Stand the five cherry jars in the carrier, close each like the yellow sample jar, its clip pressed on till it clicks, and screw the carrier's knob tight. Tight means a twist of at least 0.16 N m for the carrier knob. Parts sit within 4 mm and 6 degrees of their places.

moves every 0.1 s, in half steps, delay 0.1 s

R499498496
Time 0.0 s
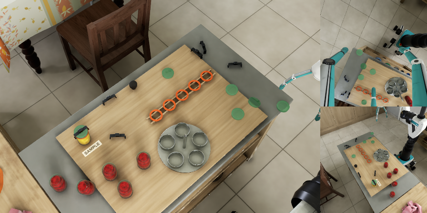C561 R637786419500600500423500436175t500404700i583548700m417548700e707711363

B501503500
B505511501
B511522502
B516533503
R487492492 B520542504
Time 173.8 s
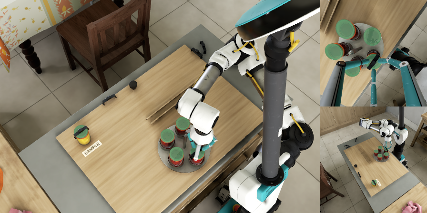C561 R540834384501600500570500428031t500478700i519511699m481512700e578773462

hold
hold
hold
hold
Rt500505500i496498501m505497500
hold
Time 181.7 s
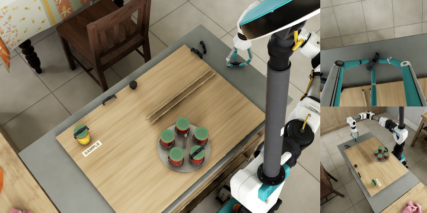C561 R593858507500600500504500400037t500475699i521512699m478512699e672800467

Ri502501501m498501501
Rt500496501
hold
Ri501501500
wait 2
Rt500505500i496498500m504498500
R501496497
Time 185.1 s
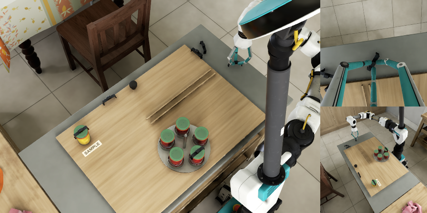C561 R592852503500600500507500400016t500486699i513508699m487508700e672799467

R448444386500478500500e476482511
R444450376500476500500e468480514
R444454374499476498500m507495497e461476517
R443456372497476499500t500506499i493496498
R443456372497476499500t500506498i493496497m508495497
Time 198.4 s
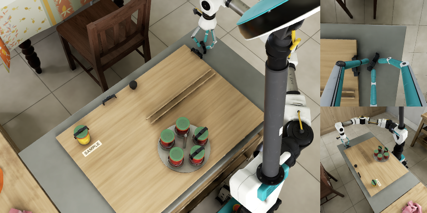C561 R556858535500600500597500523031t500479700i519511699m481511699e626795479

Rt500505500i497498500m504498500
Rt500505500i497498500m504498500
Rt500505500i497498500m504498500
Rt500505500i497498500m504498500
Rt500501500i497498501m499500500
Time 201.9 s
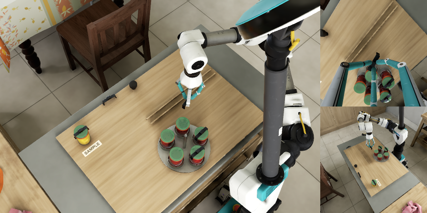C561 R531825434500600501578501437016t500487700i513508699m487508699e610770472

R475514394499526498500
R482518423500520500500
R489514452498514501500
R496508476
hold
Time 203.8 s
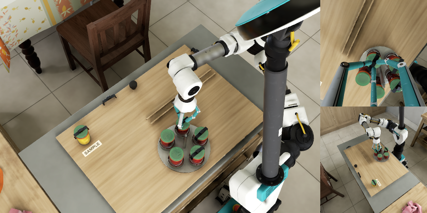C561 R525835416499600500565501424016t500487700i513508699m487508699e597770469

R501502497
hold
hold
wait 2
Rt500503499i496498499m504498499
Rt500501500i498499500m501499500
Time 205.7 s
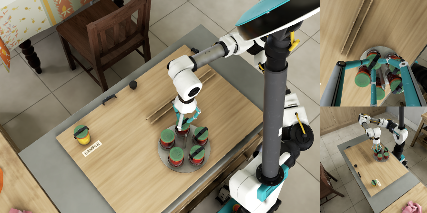C561 R526836416499600500565501424031t500478700i519511700m481511700e597770469

R501480497
R502476499
R502476499501500497500e506490498
Re503492498
R499490498
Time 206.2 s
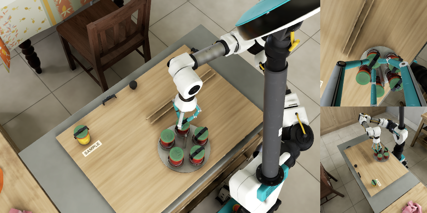C561 R526833416499600500565501424031t500478700i519511700m481511700e597768468

hold
hold
R501498497
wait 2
Rt500503500i497498500m502498500
Rt500506500i495497500m504497500
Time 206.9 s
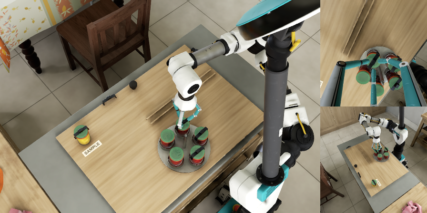C561 R526832416500600500565500424031t500478700i519511700m481511700e597767468

Rm504497500
Rt500506500i495497500m505498500
Rt500506500i495497500m505498500
Rt500506500i495497500m505498500
Rt500506500i495497500m504497500
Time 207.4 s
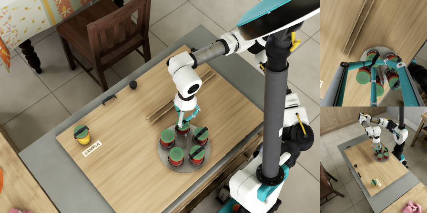C561 R526832416500600500565500424014t500488700i512507700m488507700e597767468

Rt500506500i495497500m504497500
Rt500506500i495497500m504497500
Ri495497500m505498500
Rm505497500
R501506497t500505498i495496497m504498498
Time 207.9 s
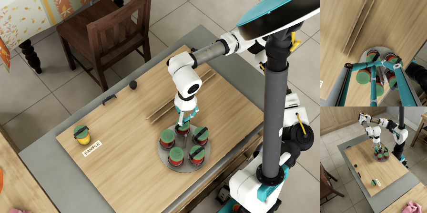C561 R526832416500600500565500424000t500495700i505504701m494504700e597767468

R501512497t500507497i493495496m506496497
R501520497i492495497m506496497
R499522498
R501522497t500506498
R499524498t500508497i490493496m509495496
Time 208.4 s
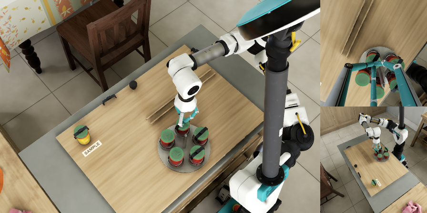C561 R526834416500600500565500424000t500496700i504504700m494503700e597769468

R499524498t500513495i484490493m515491493
Rt500516494i481488491m519489492
hold
hold
R498510497t500511495i485490493m514491493
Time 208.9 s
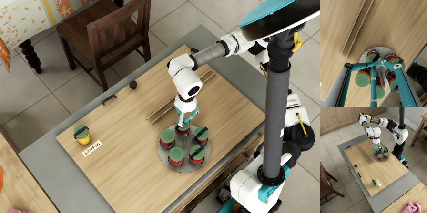C561 R526835416500600500565501424000t500497699i504504699m495503699e597769469

R499498496t500494499i501499498m499500498
R499482496t500476500i519510500m481510500
R499468498t500471501i525514501m475514501
R503462505498496501500t500479501
R506472520498490501500
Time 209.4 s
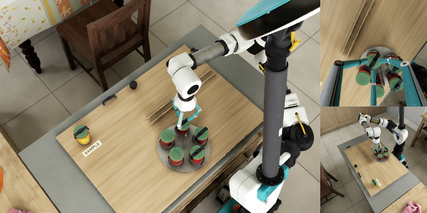C561 R526832416500600500565500424046t500470699i525514699m475514699e596768468

R510482547500478500500
R515488572500468500500
R519492593500458500500
R524496607500454500500e566530526
R522502613502450499500
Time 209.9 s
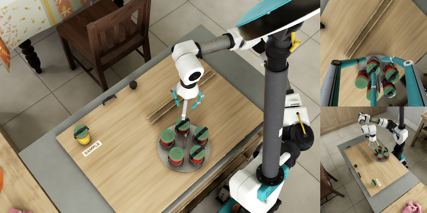C561 R528829429500600499579500439055t500466699i529517699m470517699e604771471

R524504614503450501500
R524506614503448501500
R524508614500448500500
R524510614502448499500
R522512615502450499500
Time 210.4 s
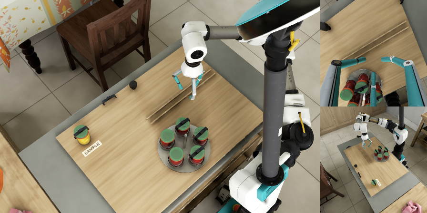C561 R533830453500600499596500471055t500466699i529517699m470517699e616777475

R524512614503450501500
R524512614503448501500e538520506
R524516614501448502500e532518505
R524516614502448499500
R524518614502448499500
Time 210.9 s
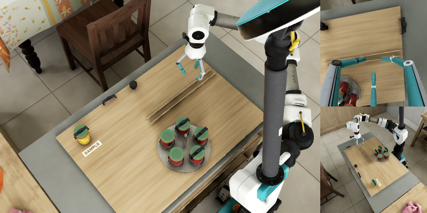C561 R538833478500600499600500507055t500466699i529517699m470517699e624782477

R522518615502448499500
R522520613501450502500
R522522613501450502500
R522526613503448501500
R523528610503448501500
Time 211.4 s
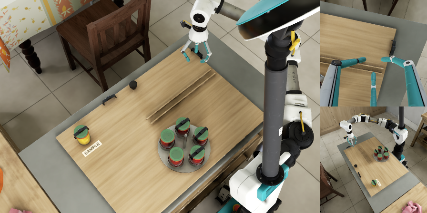C561 R543838502500600499591501542055t500466699i529517699m470517699e626785478

R521532604503450501500
R519534593503456501500
R515530569503466501500
R510526544502476499500
R506514523502486499500
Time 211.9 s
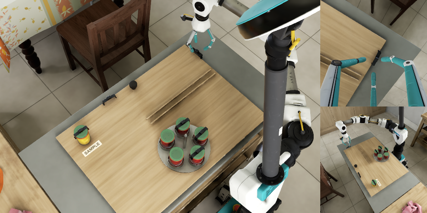C561 R547845522500600499573501568055t500466699i529517699m470517699e624789478

hold
hold
hold
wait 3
R499514496t500505500i496498500m504498500
R499530496m509495500
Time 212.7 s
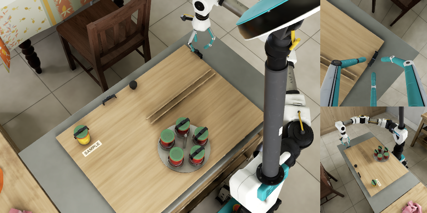C561 R547847524500600500570500571055t500466699i529517699m470517699e623789478

R499542496t500505500i496497500m504498500
R499544496t500505500i496497500m504498500
R499530496501500502500i496498500m502499500
Ri498499500
Rt500506498i492495498m508495498
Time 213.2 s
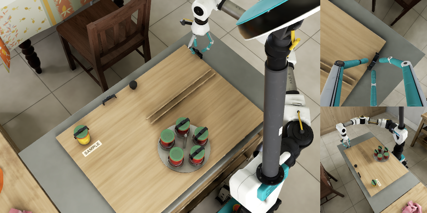C561 R547854524500600500570500571039t500475699i523513699m478513699e624793479

Rt500502500i498499500m502499500
Rt500499501i501500501m499501501
Rt500497501
hold
hold
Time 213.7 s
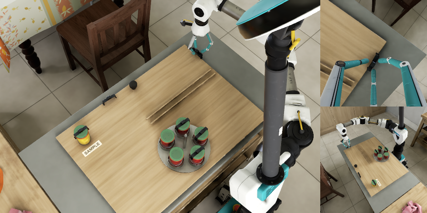C561 R547855524500600500570500571035t500476699i521512700m480512700e625793479

hold
Rt500505500i495498500m504497500
hold
Rt500505500i495497500m504497500
Rt500505500i495497500m505498500
Rt500505500i495497500m505498500
Rt500505500i495497500m505498500
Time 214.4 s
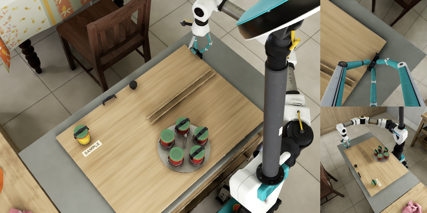C561 R547855524500600500570500571020t500484699i514508700m486508700e625793479

Rt500505500i499500500m501500500
Rt500503499i495497498m504497498
Rt500505498i490494496m509494496
hold
R498490497i492495497
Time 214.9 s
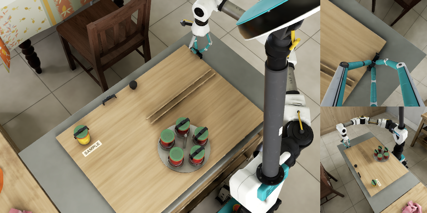C561 R547855524500600500570500571016t500486699i512507700m487507699e625793479

R495480496500502500500t500506498m509496497
R480468485500508500500
R458458463500520500500
R441450436500532500500e458474495
R431446411500540500500
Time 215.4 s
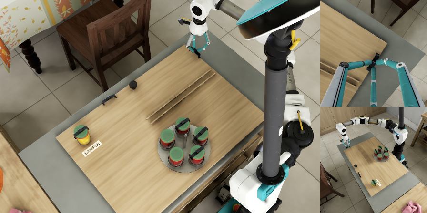C561 R543850521500600500575500566015t500486699i512507700m487508699e622792479

R433444396500544500500
R438446385500546500500
R444448381500548500500
R449450378500548500500
R453452375500548500500
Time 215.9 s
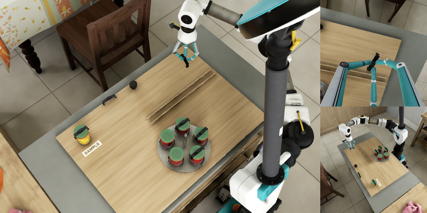C561 R530840499500600500592500539015t500486699i512507700m487508699e615786477

R453452375500546500500
R456454373499548498500
R456456370497548499500e457474486
R459458371498548501500e456472484
R463460369500546500500e453468481
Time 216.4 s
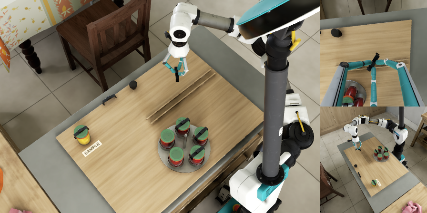C561 R520831474500600500600500506015t500486699i512507700m487508699e607780475

R464464367500546500500
R466466366500548500500
R468470365498548501500
R469472364498548501500
R474476364497548499500m508495498
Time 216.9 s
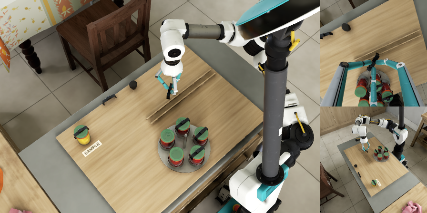C561 R512824447500600501596501473015t500486699i512507700m487508699e597773470

R477482361499548498500
R481490361499548498500
R486500360500546500500e446474462
R495512366498546501500e453480466
R503528378498544501500e458486470
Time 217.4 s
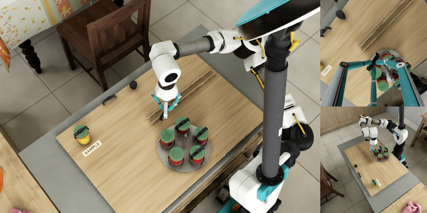C561 R508822419500600501582500443015t500486699i512507700m487507700e584767463

R511536401498538501500
R514538431500528500500
R512526461500518500500
R508514480
hold
